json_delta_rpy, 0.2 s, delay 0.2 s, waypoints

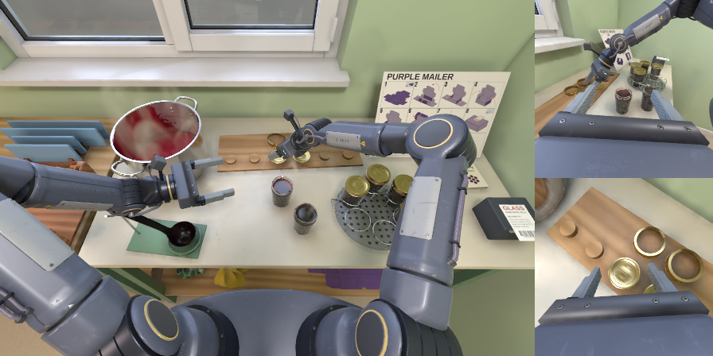R 661 -46 66, 42 44 -79, 72 -70 0, 81. L 436 113 215, 36 -92 -15, -93 -36 0, 96. Base. Head 0 54. Camera 46 0 756, 58 0 -82, 0 -100 0

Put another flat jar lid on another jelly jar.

{"right": {"position": {"x": 4.0, "y": 6.0, "z": -30.0}, "rotation": {"roll": -0.4, "pitch": 0.0, "yaw": -0.2}}, "left": {"position": {"x": 0.2, "y": -0.3, "z": -0.4}, "rotation": {"roll": 0.1, "pitch": 0.0, "yaw": -0.1}}, "base": {"forward": 0.1, "left": -0.8, "turn_left": 0.0}, "head": {"pan": 0.1, "tilt": -0.1}}
